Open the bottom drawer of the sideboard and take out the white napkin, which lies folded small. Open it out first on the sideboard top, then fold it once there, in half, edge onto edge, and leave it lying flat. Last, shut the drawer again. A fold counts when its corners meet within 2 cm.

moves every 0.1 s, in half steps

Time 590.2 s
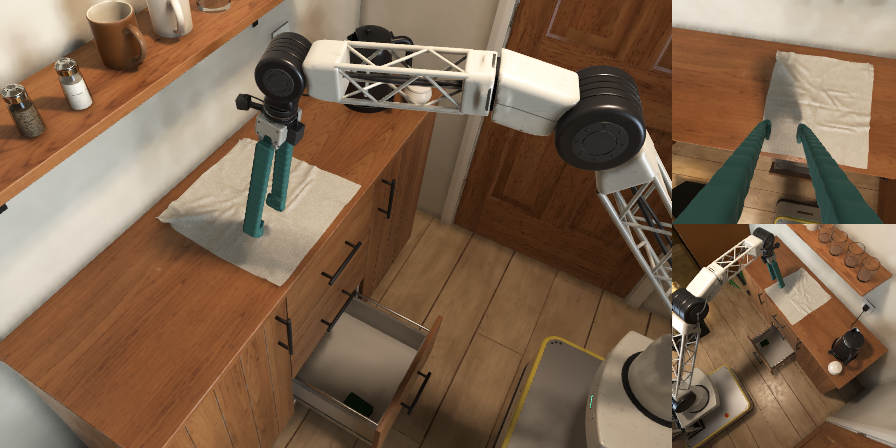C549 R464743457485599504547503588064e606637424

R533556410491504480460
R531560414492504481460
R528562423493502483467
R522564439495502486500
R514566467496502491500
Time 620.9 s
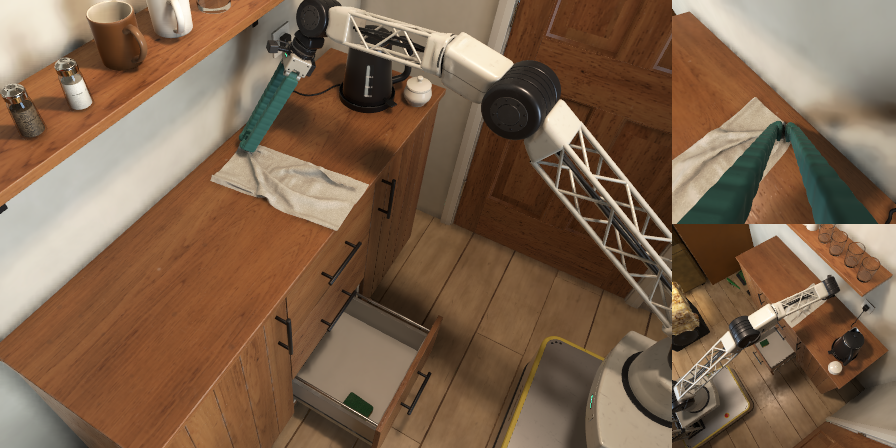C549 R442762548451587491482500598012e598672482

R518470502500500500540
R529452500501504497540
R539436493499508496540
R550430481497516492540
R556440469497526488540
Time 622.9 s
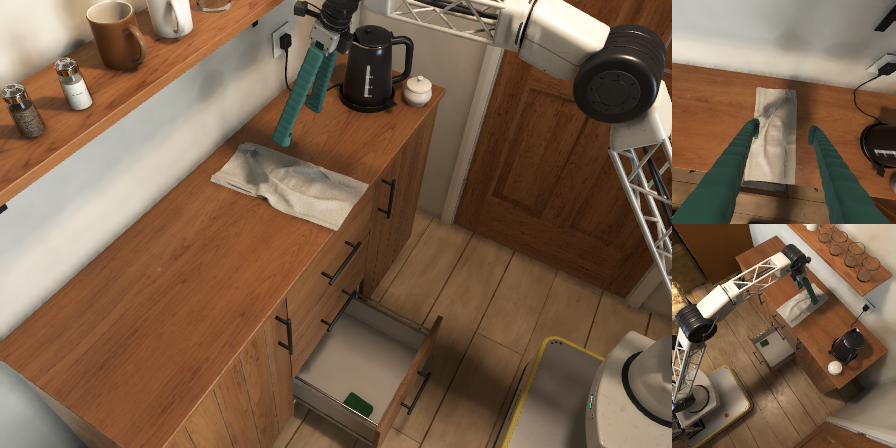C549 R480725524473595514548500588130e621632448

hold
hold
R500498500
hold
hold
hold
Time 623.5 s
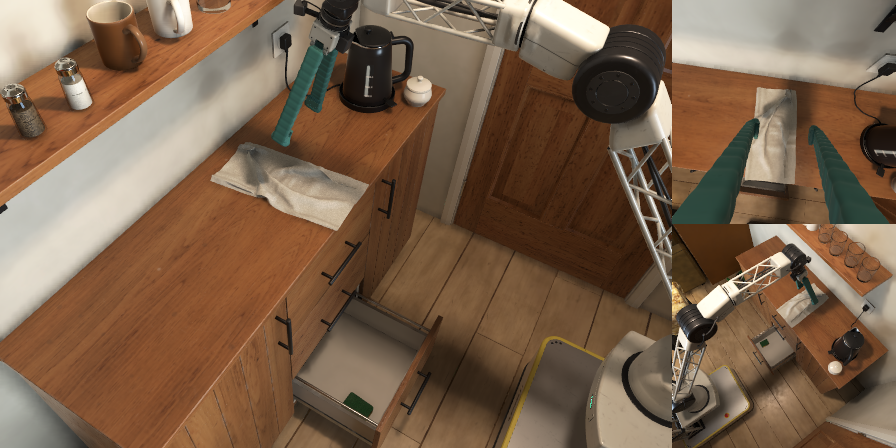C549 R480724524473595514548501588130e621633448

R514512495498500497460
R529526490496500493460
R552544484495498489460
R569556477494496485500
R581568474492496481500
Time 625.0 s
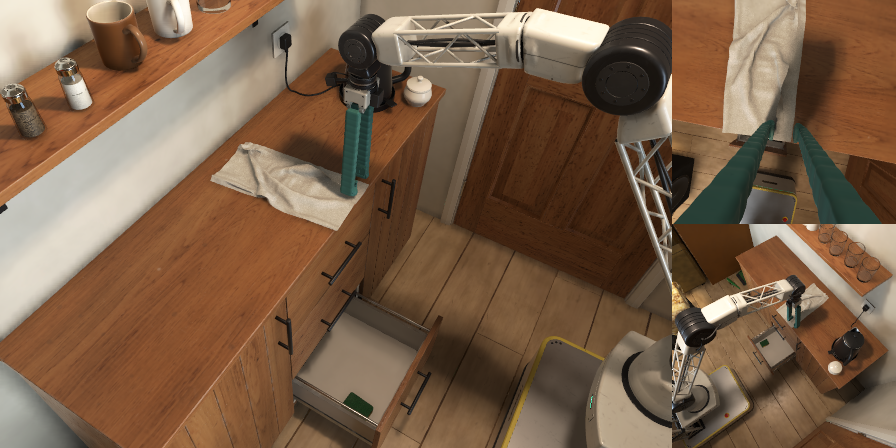C549 R519767516500600499544500590049e626631451

R520504530
R520500530
R520498533
R520500533
R520496530
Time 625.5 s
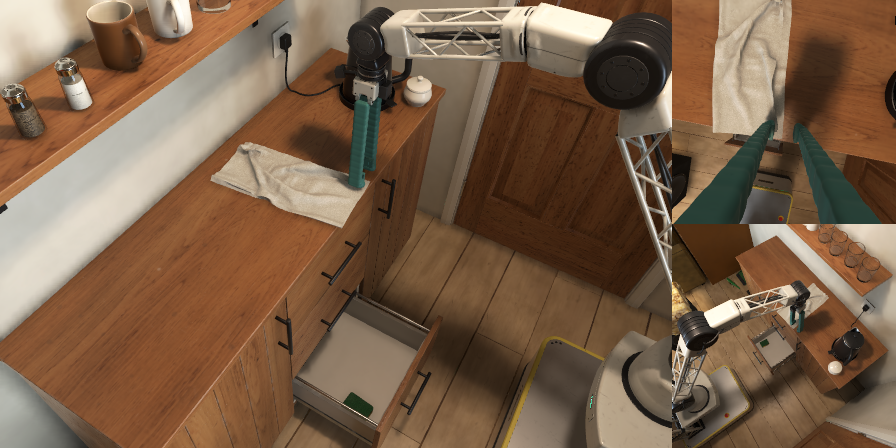C549 R524767524500600499544501590049e628631455

R517478525
R510454518
R490436510503502501500
R463428503505502504500
R436434495507504510500
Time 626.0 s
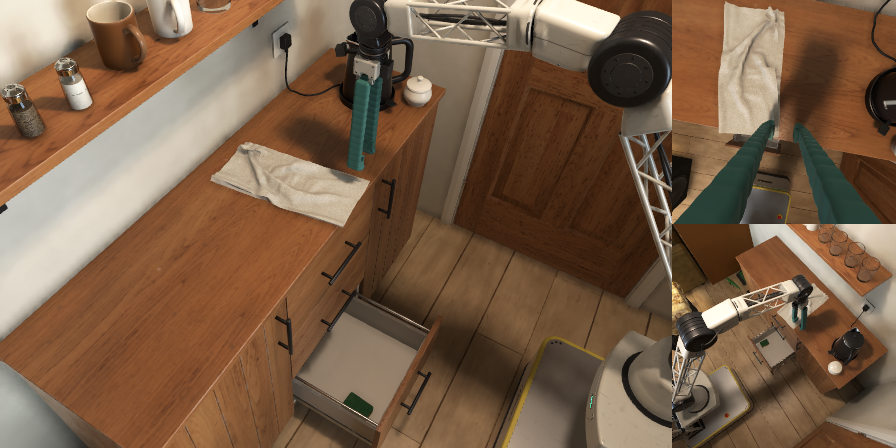C549 R522755527499600501544500590049e630630456

R415440492509506513500
R407446491507506514500
R411452490507506514500
R432462493506506513500
R453472495504504509500
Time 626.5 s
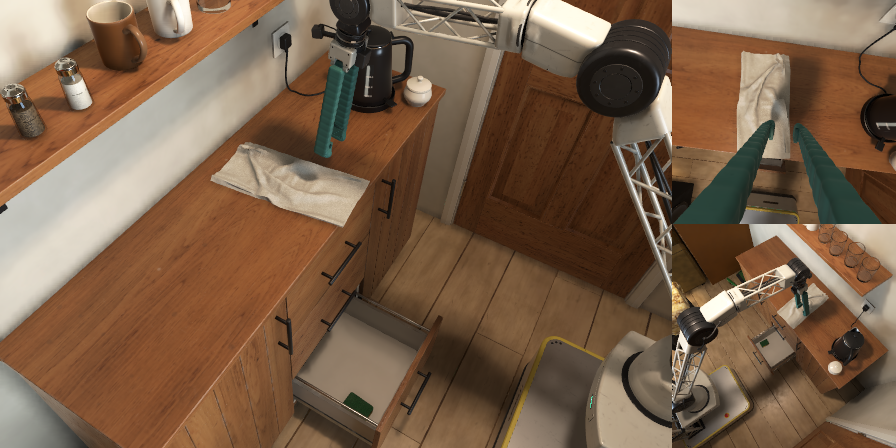C549 R500740525488599508550499587049e624632452

R476486500
R493496500501500504500
R500498500
hold
hold
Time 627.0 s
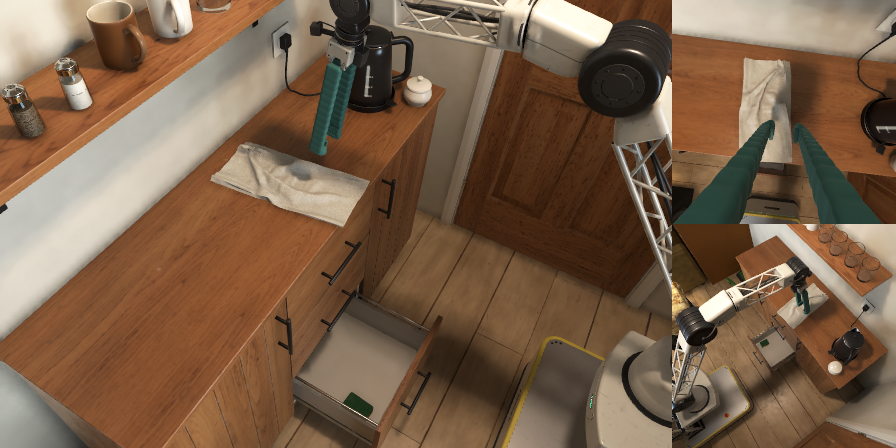C549 R498739525486599509550500587049e624631451

hold
R511508498499498498470
R524520493497494495500
R544532490496492491500
R559544487494490487500
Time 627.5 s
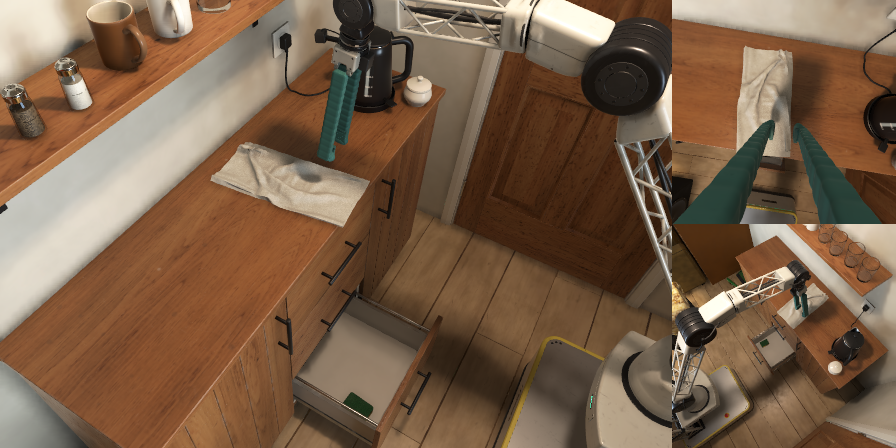C549 R504744523489599506546499589047e625631451

R568552483492486484500
R568558483490486482500
R554562487493490486500
R534564494495494489500
R517560496
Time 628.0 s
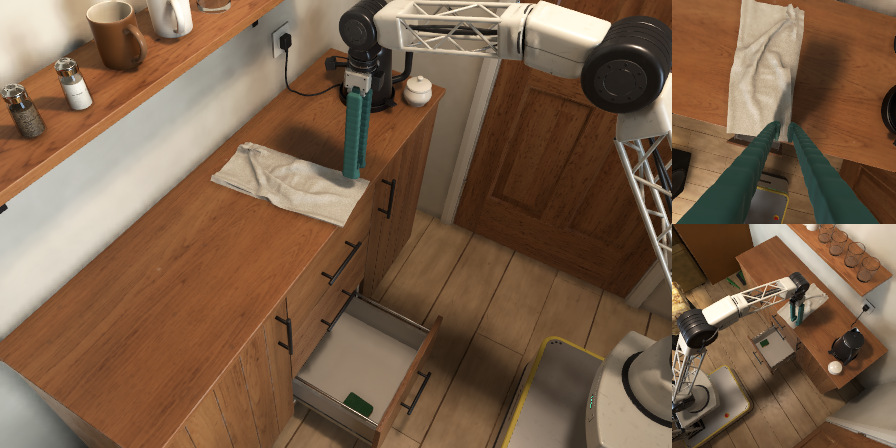C549 R518760520500600500538500593019e626631453

R504552499
R502534499
R500522500
hold
hold
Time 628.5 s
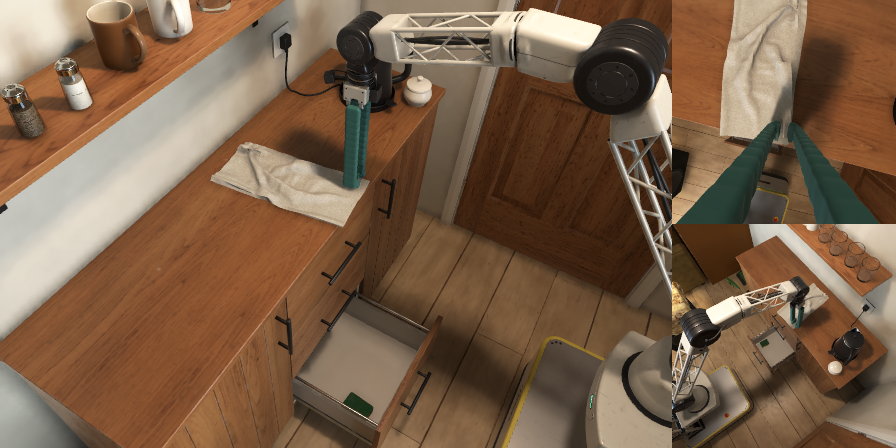C549 R518767520501600500538500593019e624633454

hold
R500500500
hold
hold
R500500500500500500480
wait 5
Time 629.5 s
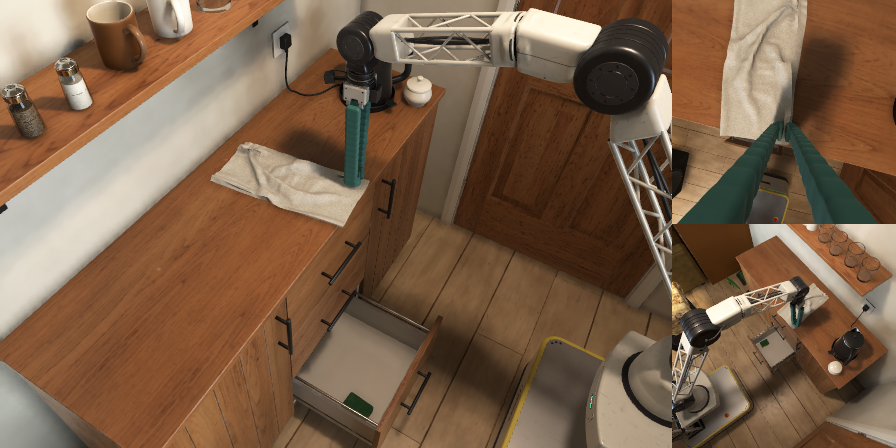C549 R518768520501600500538500593000e624633454

hold
hold
hold
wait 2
R500498500500500500522
R500496500
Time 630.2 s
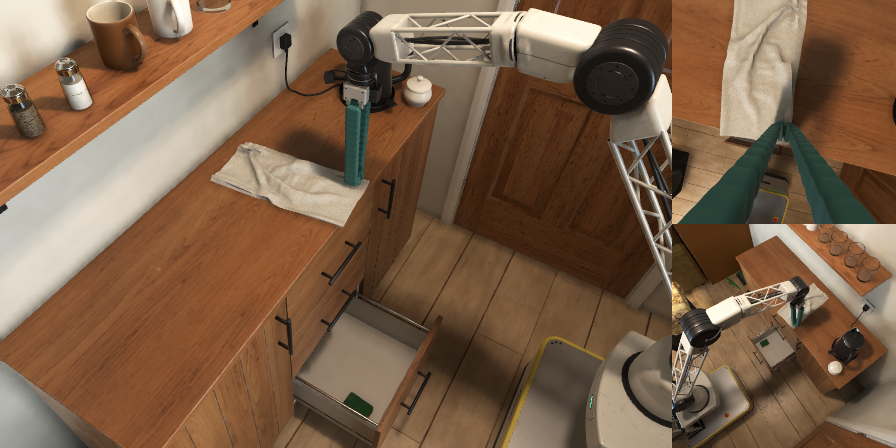C549 R518767520501600500538500593000e624633454

R500494500
R500494500
R500496500
R499500498
R498506497
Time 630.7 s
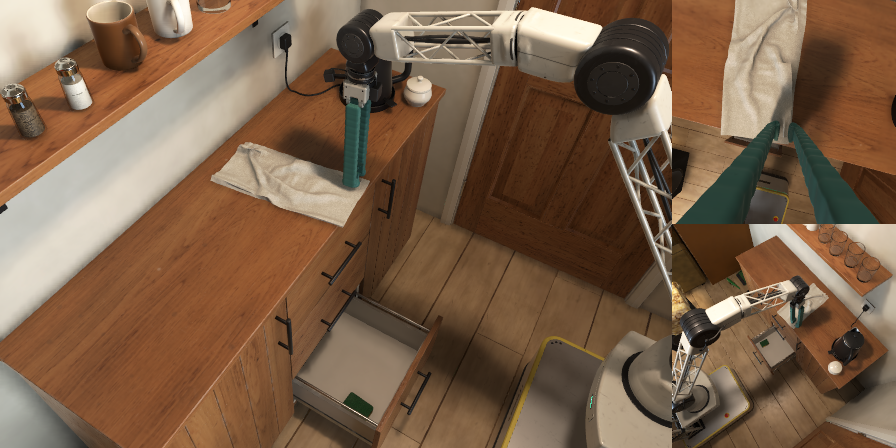C549 R518767520501600500538500593022e624633454

hold
R502506499
R502502499
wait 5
R500502500
hold
hold
R500502500500500500490
R500502500500500500490
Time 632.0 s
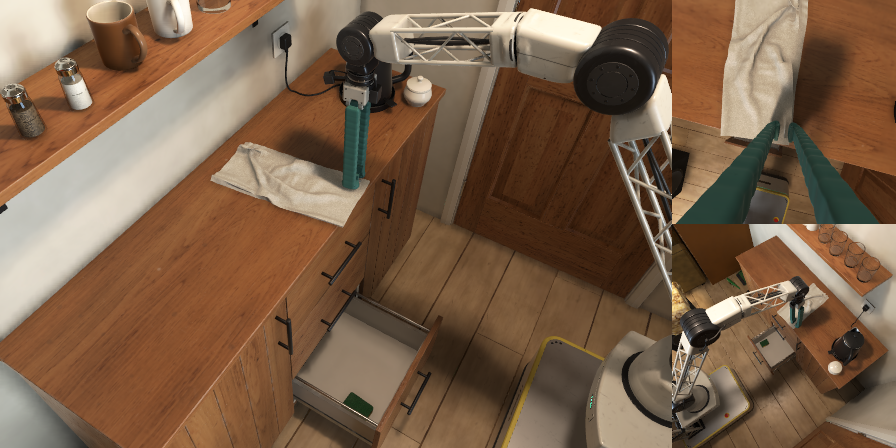C549 R518768519500600499538500593022e624633454

R500502500500500500490
hold
R501502502500500500490
R501502502500500500493
R500502500502500499494
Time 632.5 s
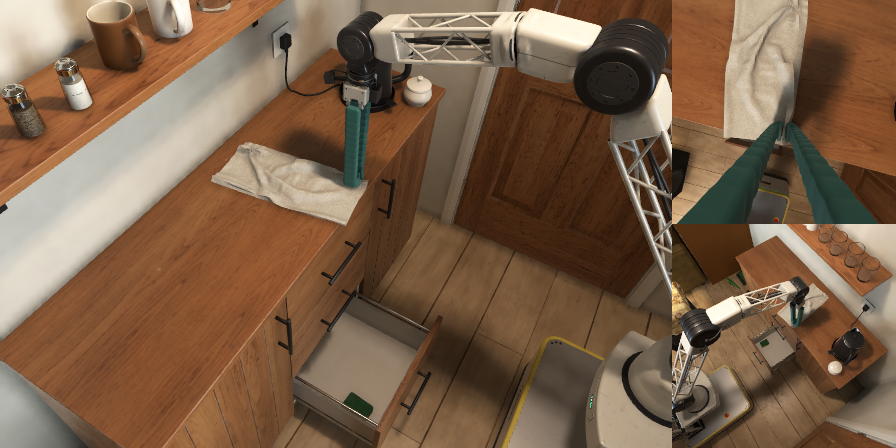C549 R518768519500600499538501593003e624633454

hold
hold
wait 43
R501500502
R503496501
R502486499
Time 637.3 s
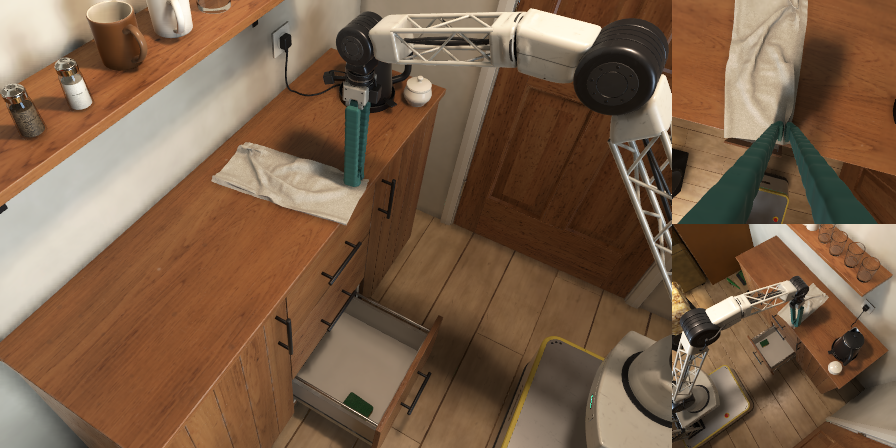C549 R518767519501600500538500593002e624633454

R501474494
R501462494
R501454494
R501458494
R501468494
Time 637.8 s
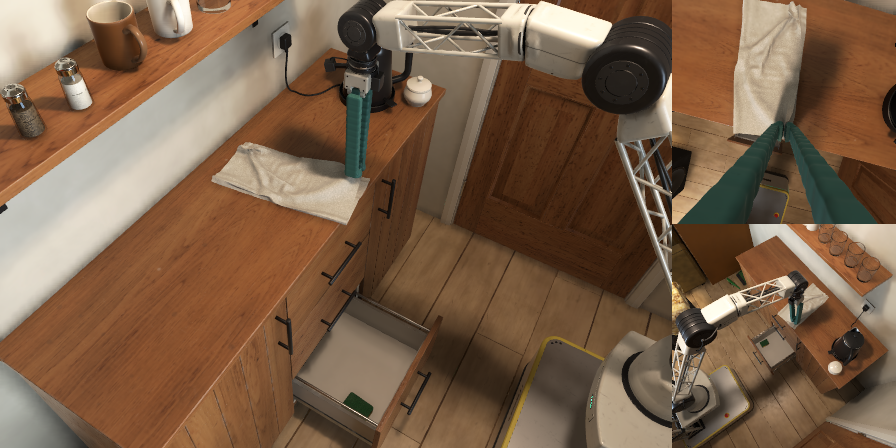C549 R518757518501600500538500593002e626631452

R501482497
hold
R500500500
hold
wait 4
R500502500
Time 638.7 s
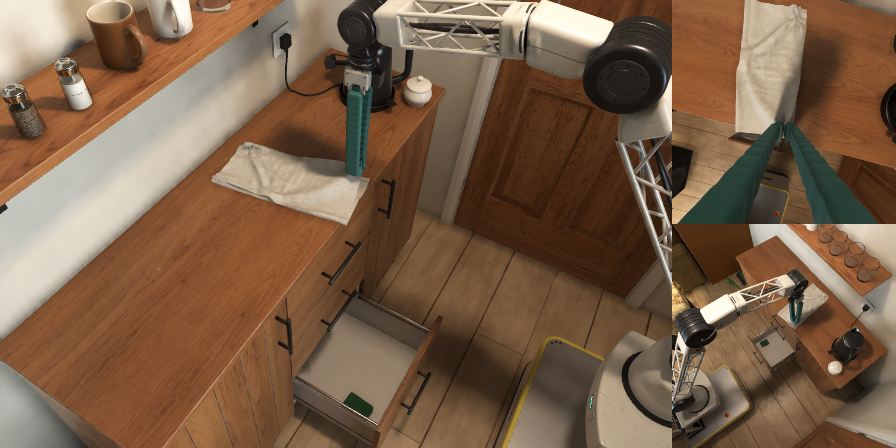C549 R518756518501600500538500593002e626630452

R506512501500496500500
R513524501500492500500
R521534503500490500500
R522542504500490500500
R518538505500492500500
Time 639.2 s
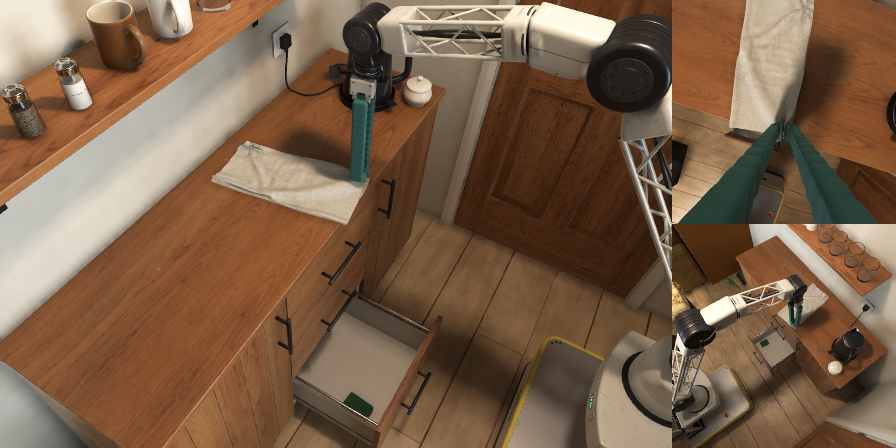C549 R522763518501600500531500595002e628630452

R512528504
R507514500500498500500
hold
R500500500
hold
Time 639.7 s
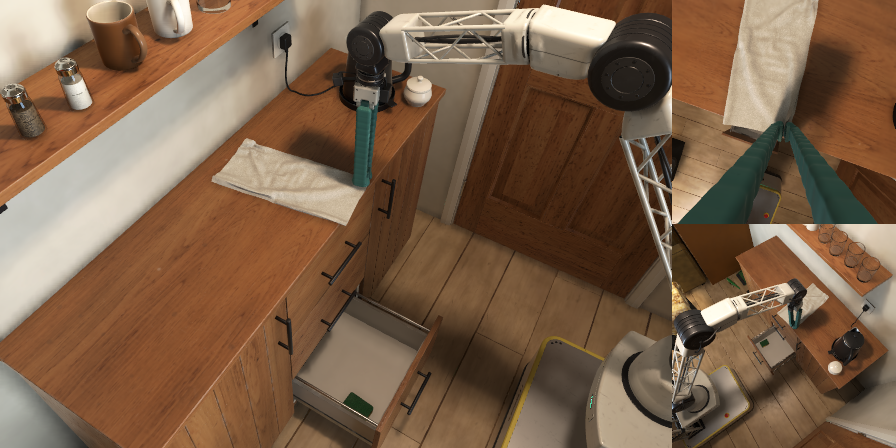C549 R523767519501600500529500596002e628629453

hold
hold
R500498500500500500540
R500496500500500500540
R500494500500500500540
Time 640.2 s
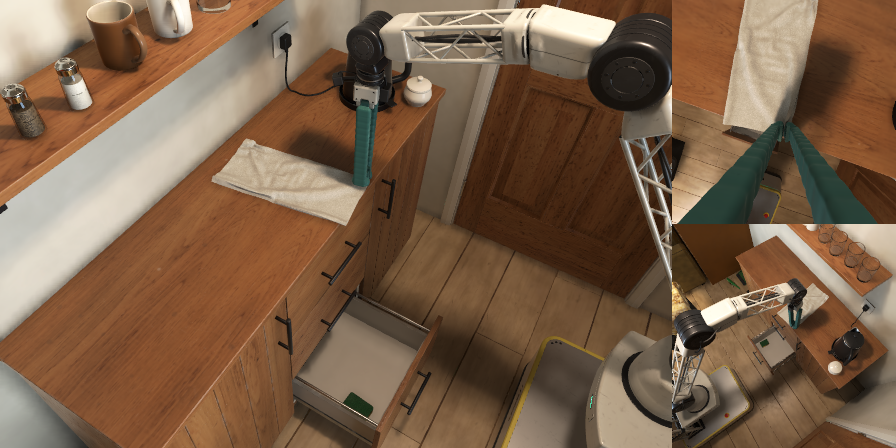C549 R523766519501600500529500596002e628629453

R500490500500500500540
R500480500500500500540
R498466501500500500540
R489446502501502502540
R476432504503504505540
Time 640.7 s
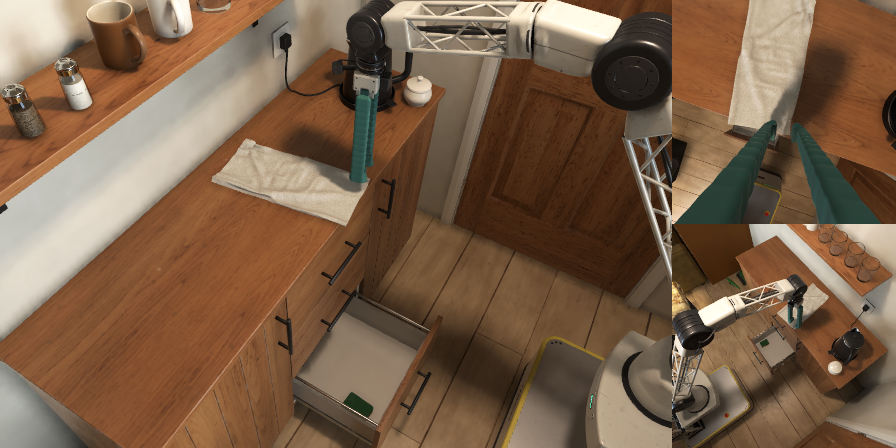C549 R522757519500600501530500595044e629628452

R455430509504506509540
R434436513506510513540
R422442517507512514540
R417442517508512516540
R417444517508514519534
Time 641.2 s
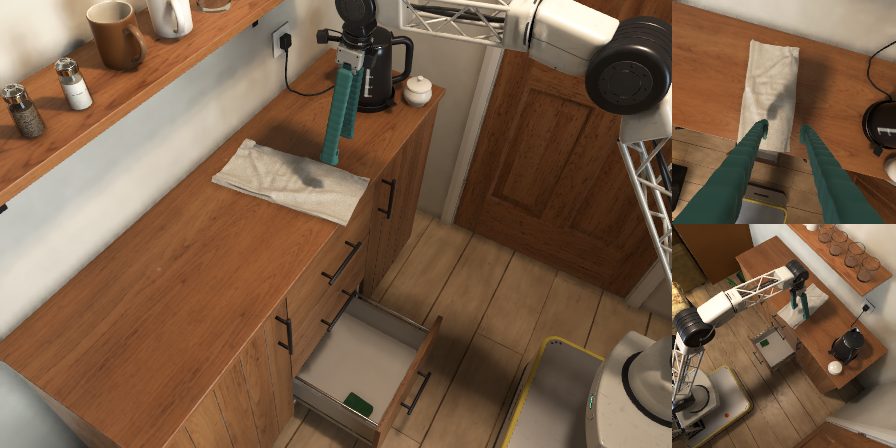C549 R503740523489599507540498592089e626630451

R416442516506514520500
R422444517506512520500
R429454517507510517500
R447464512505508514500
R464476508503506512500
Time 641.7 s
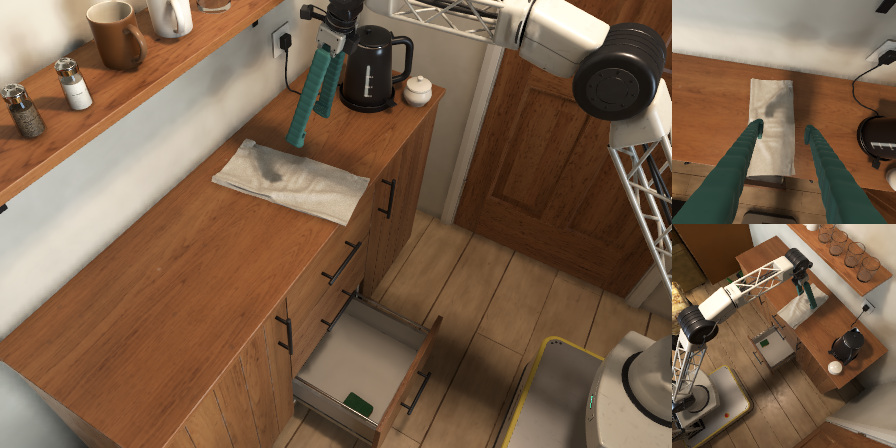C549 R487729526478597513548500588109e622633450

R481486503
R494492499
hold
hold
hold
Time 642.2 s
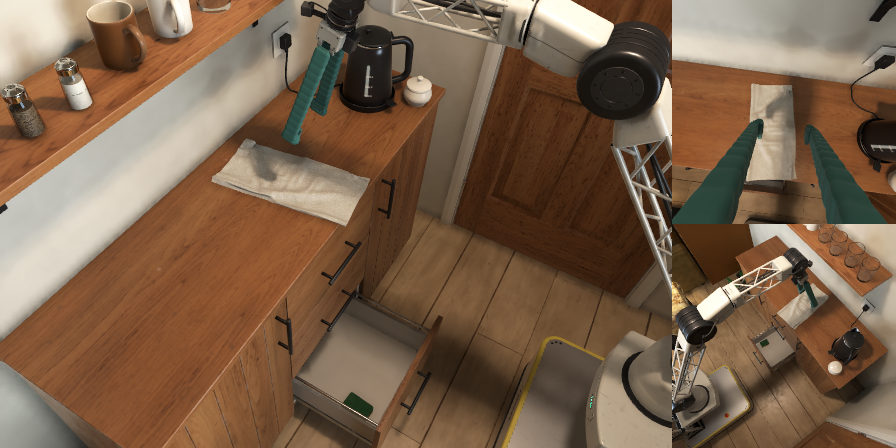C549 R484727527475596514549500587109e623632449

R488508508501500502460
R474516515501498502460
R453530527502498503460
R438538537503496505460
R428544544503496508460
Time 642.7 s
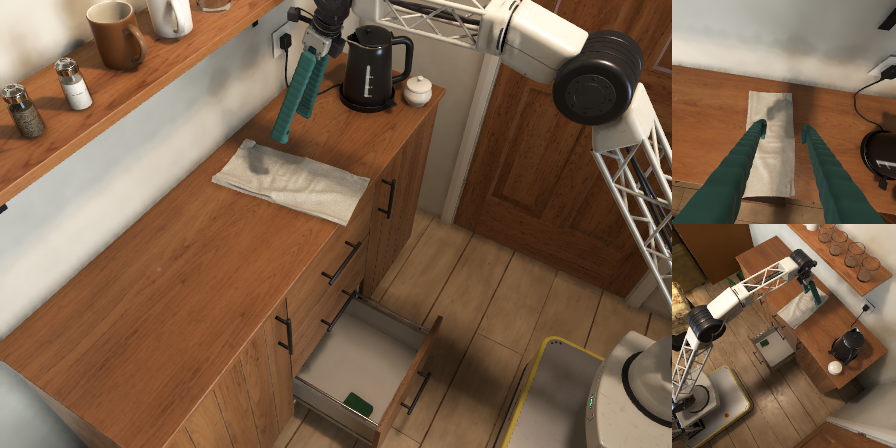C549 R473733533472595515547500588089e616638454

R422548546504496509460
R420546547504496509460
R421548547506496508460
R420548549507496510460
R420546547505496511460
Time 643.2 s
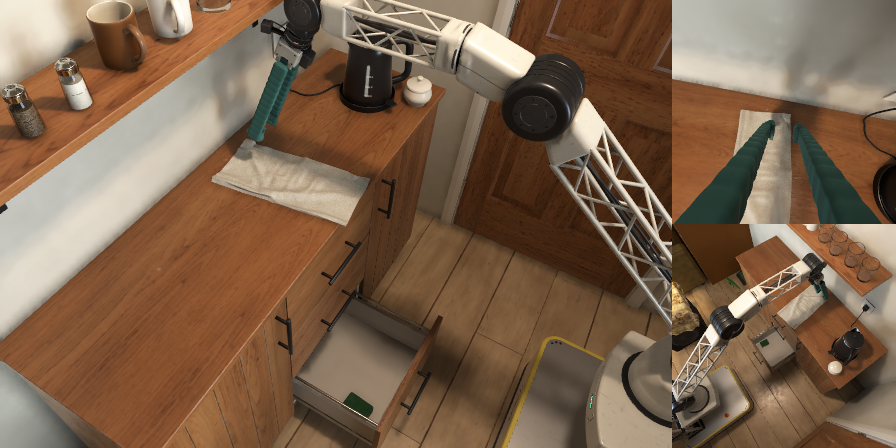C549 R452746545466593516544500590044e600657464

R425550546505498511462
R432556542506498508500
R451558528506498508500
R471562517
R488546508
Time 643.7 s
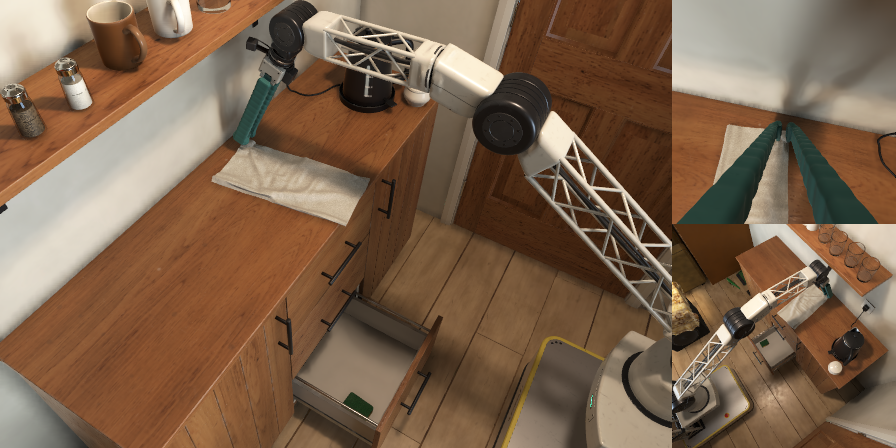C549 R439761553462591518543500590010e591671470

R497540502
R502520499
hold
hold
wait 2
R500500500
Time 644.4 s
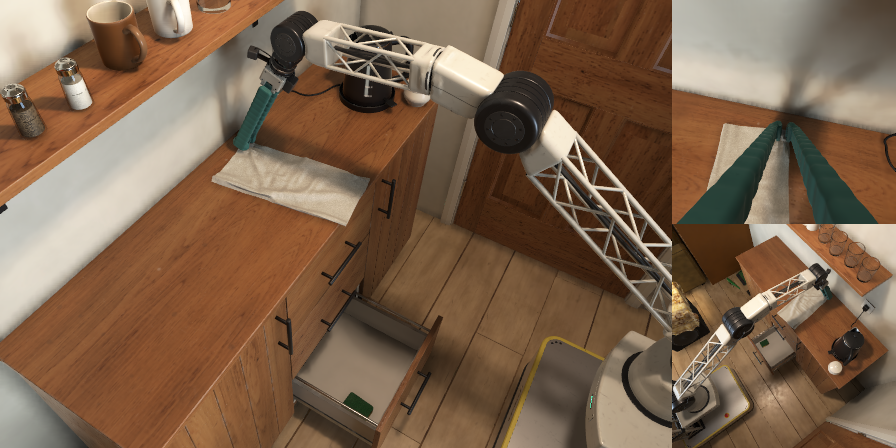C549 R439765553461590519543500590010e592670469

R500502500
R500504500
R500504500
R500504500
R500504500
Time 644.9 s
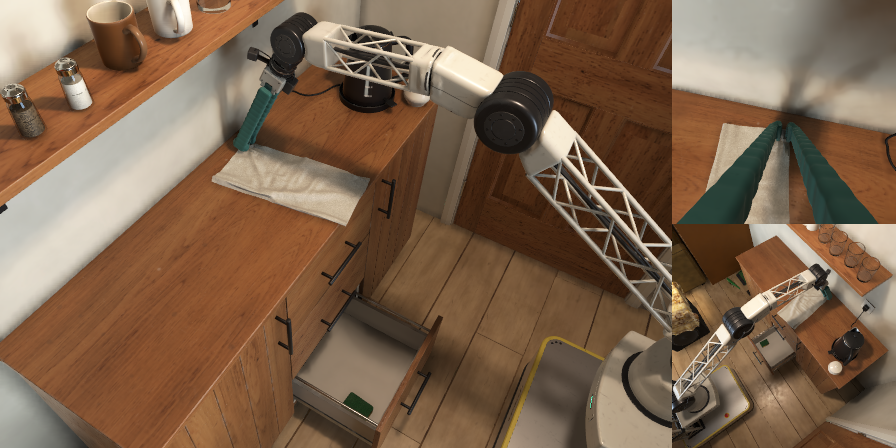C549 R439766553461590519543500590010e591670469

R500504500
R500506500
R500500500
hold
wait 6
R498502501501498502500
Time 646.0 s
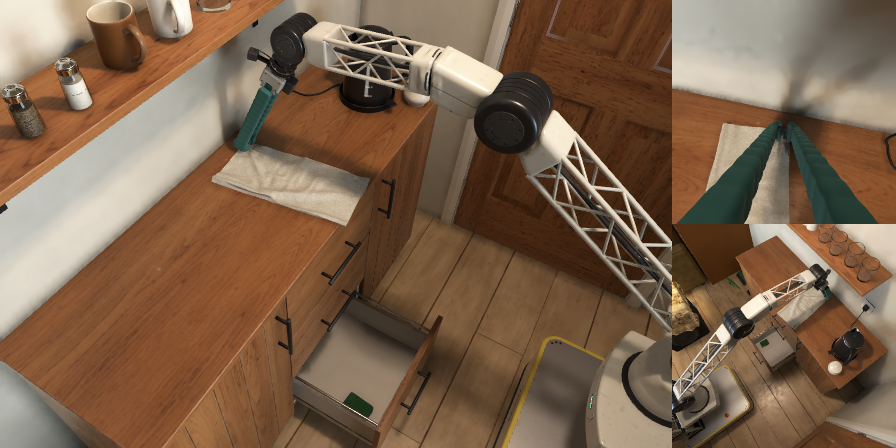C549 R439766553461590519543500591010e591670469

R495504506
R494502509
R491502511
R487500513
R487500513
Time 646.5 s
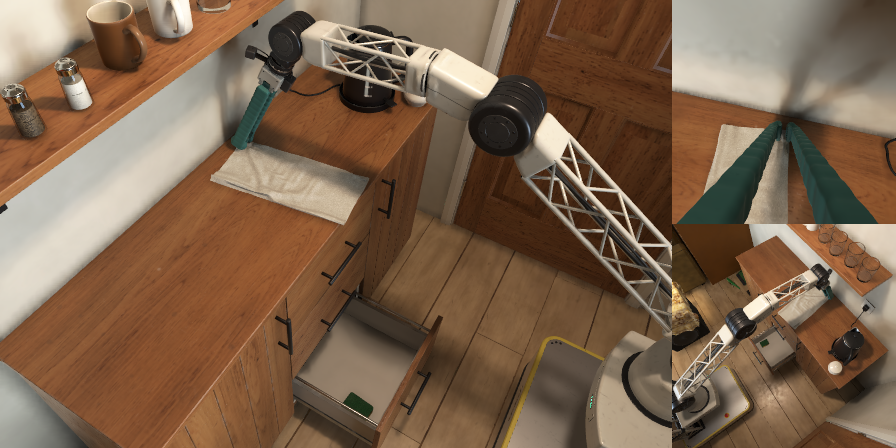C549 R437766556460590518542500591010e590674471

R487498513
R490498510
R493500507
R496498505
hold
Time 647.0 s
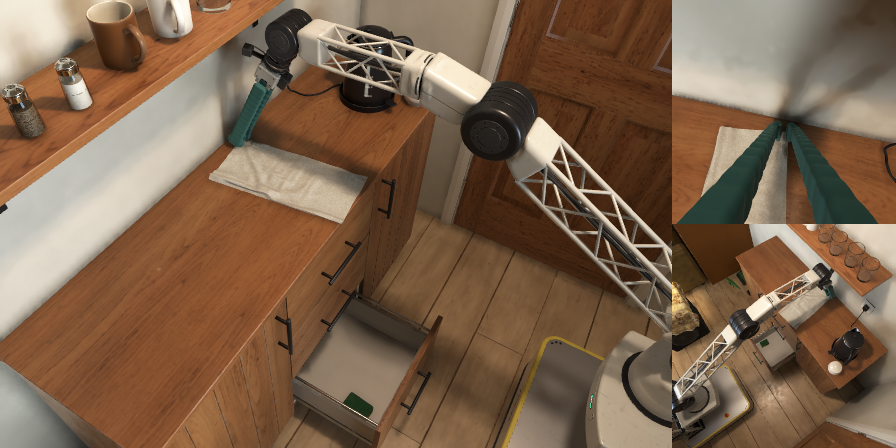C549 R435766558460590518542500591010e587679473

hold
hold
R502484499500500500540
R505466497500500500540
R515444490500502500540
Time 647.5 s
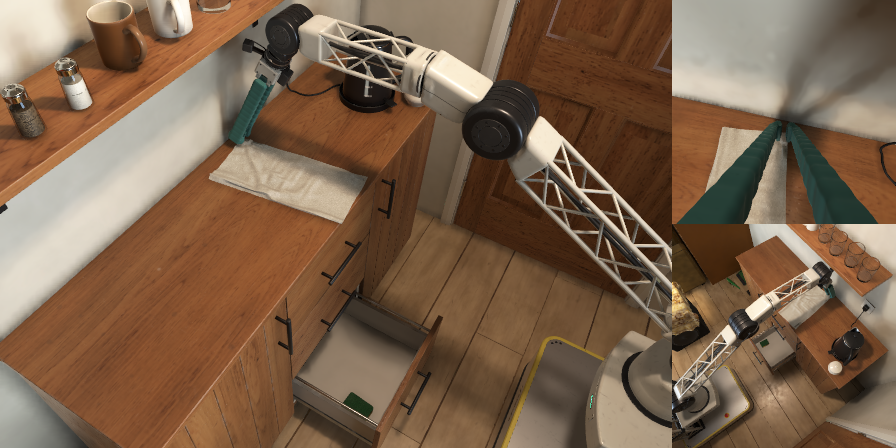C549 R436762557460590519542500591010e588678473

R529432483499502498540
R547432470498502497540
R565442461497502495540
R575444454496504493540
R579448453494504492540
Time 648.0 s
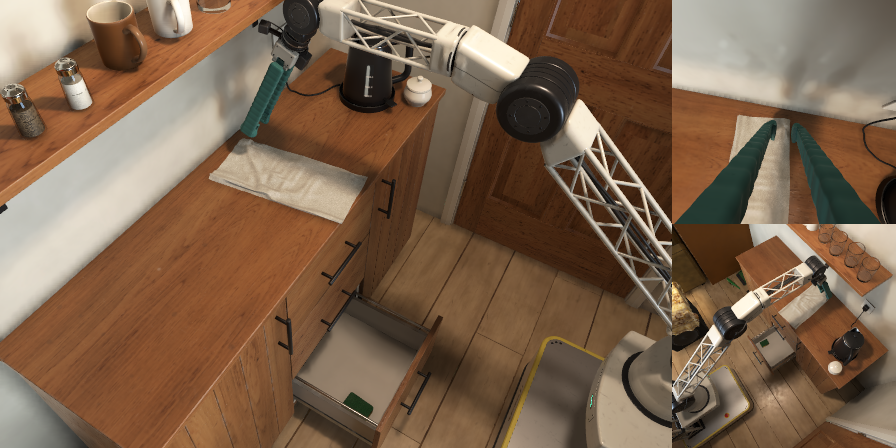C549 R451745548463591518545500590044e599659466

R578454452493504490540
R580450451493506490540
R578450452495506489540
R578452454495504489540
R575456457495504489534
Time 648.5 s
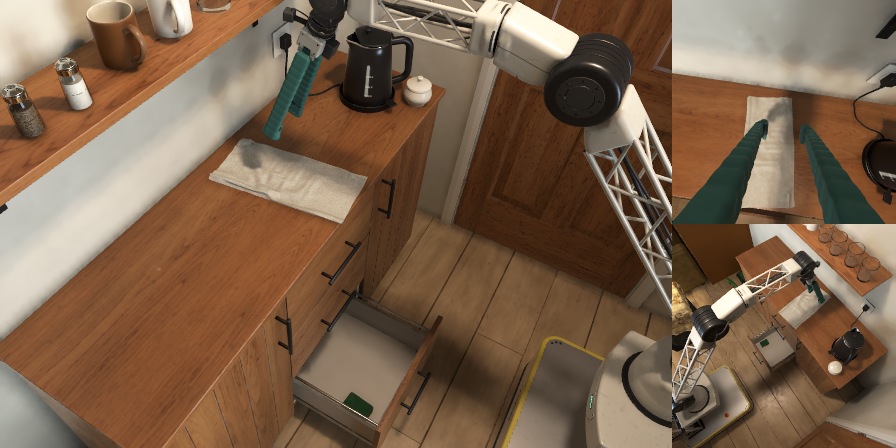C549 R471733536470594516548501588089e614641456

R568458461494504492500
R551466468496502493500
R534478479497502492500
R517492489
R505500497498500497500
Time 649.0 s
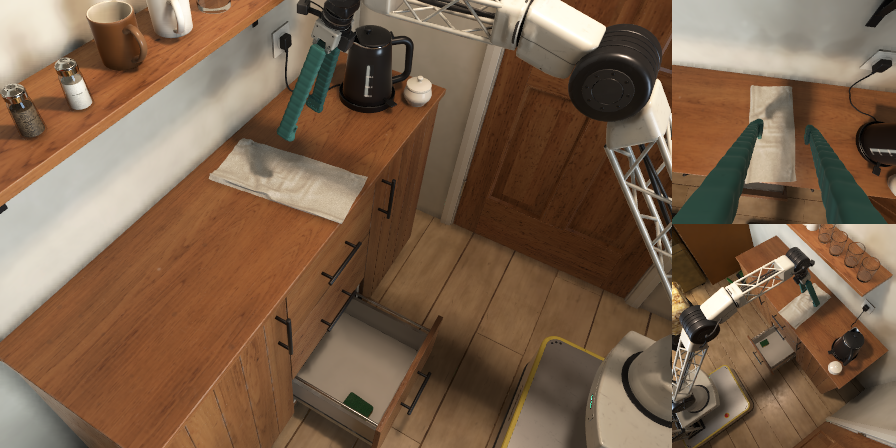C549 R481727529474595515550500586110e621634451

hold
hold
hold
R511508498501498504460
R522520497504498509460
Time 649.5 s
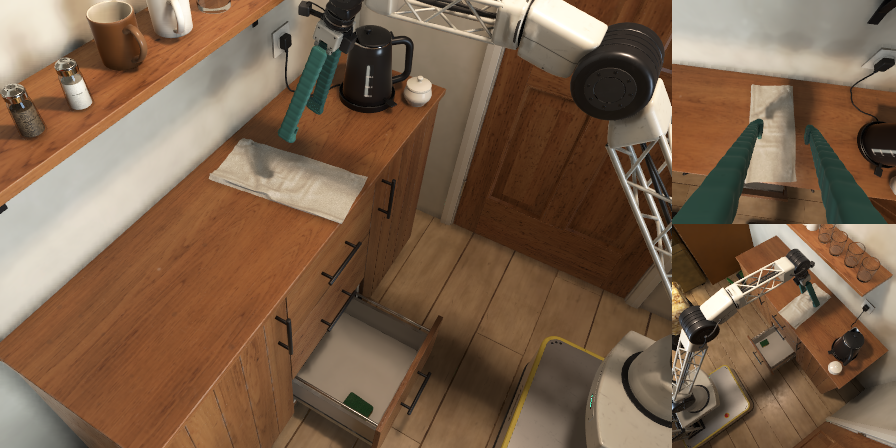C549 R482728529472595514549501587110e622633451

R537526497506496515460
R544538494508494519500
R553544493507492522460
R557548491509492523460
R559550494509492523460
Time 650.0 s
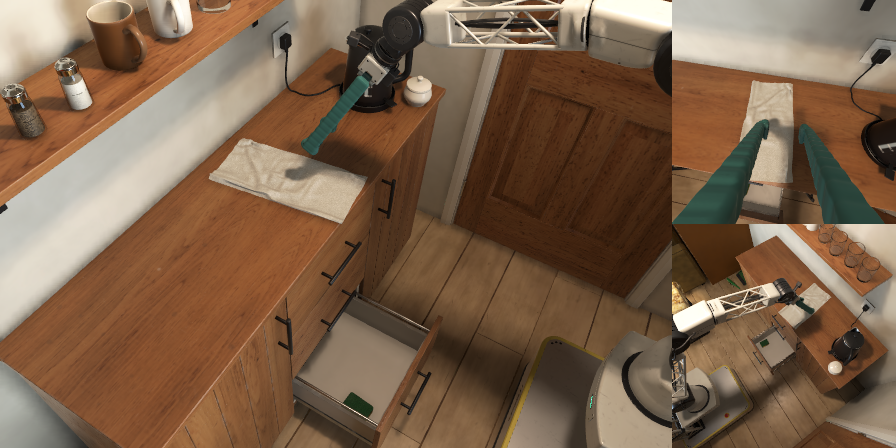C549 R495740528453586519544503590076e646616442

R558548492510492522460
R555548492512492521460
R544540494508494516468
R532528498507494510500
R523522499504496507500
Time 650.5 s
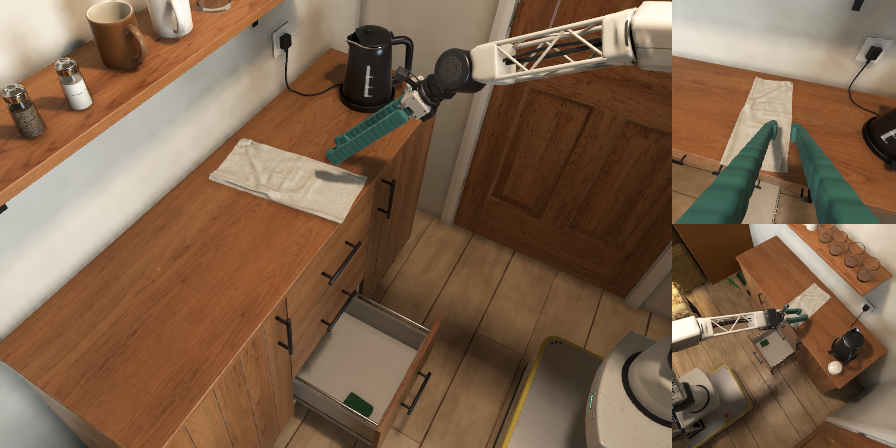C549 R507750526438575523538502593031e662608436

R521520495504496507500
R521520495504496507500
R521518498504496507500
R521516498504498507500
R517514500503498505500
